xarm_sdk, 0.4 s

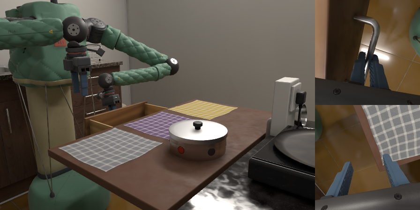R 720 -300 954, 0 0 -100, 99 -15 0, 55. L 409 97 696, 29 0 -96, -96 0 -29, 10. Base. Camera 1535 -809 1146, -64 72 -26, 75 66 -2
right.set_servo_cartesian([719.7, -300.2, 953.7, -179.9, 0.1, 81.5])
right.set_gripper_position(422)
left.set_servo_cartesian([408.7, 96.8, 695.6, -162.9, -0.2, -89.9])
left.set_gripper_position(75)
base.move(0.0, 0.0, 0.0)

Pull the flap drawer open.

right.set_servo_cartesian([719.7, -300.1, 953.7, -180.0, 0.1, 81.5])
left.set_servo_cartesian([404.9, 97.2, 695.6, -163.3, -0.2, -89.9])
left.set_gripper_position(0)
base.move(0.1, 0.0, 0.0)
